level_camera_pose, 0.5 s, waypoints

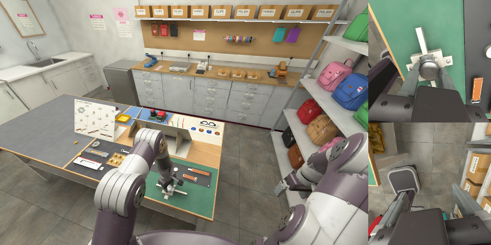R 458 622 263, 0 100 0, 100 0 -7, 94. L -94 832 392, 0 100 0, 65 0 76, 42. Base. Camera 875, 0 64 77, 100 0 0
R615655316500600500600500493094 L476708348500600500565500576042 B500500500

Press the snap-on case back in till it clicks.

L477707348500600500565500576052
